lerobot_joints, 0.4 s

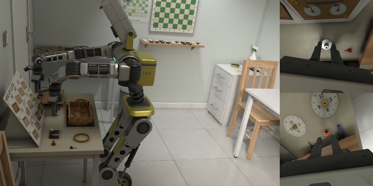R joints 72 33 -77 58 -104 85 -142, 569 -275 61, 0 0 -100, -26 -97 0, 26. L joints 91 1 -122 74 -80 60 -125, 451 -22 21, 0 0 -100, -26 -97 0, 27. Torso joints 405. Base. Camera 385 1680 854, -24 -90 -37, -97 21 11
{"right_j1.pos": 71.9, "right_j2.pos": 33.3, "right_j3.pos": -76.8, "right_j4.pos": 57.5, "right_j5.pos": -104.4, "right_j6.pos": 84.5, "right_j7.pos": -142.0, "right_grip.pos": 24, "left_j1.pos": 90.5, "left_j2.pos": 0.5, "left_j3.pos": -121.5, "left_j4.pos": 73.7, "left_j5.pos": -79.7, "left_j6.pos": 60.0, "left_j7.pos": -124.8, "left_grip.pos": 24, "t1.pos": 404.6, "forward.pos": 0.0, "left.pos": 0.0, "turn_left.pos": 0.0}

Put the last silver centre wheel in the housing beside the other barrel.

{"right_j1.pos": 71.9, "right_j2.pos": 33.3, "right_j3.pos": -76.8, "right_j4.pos": 57.5, "right_j5.pos": -104.4, "right_j6.pos": 84.5, "right_j7.pos": -142.0, "right_grip.pos": 24, "left_j1.pos": 90.5, "left_j2.pos": 0.5, "left_j3.pos": -121.5, "left_j4.pos": 73.7, "left_j5.pos": -79.7, "left_j6.pos": 60.0, "left_j7.pos": -124.8, "left_grip.pos": 0, "t1.pos": 404.6, "forward.pos": -0.1, "left.pos": 0.0, "turn_left.pos": 0.0}
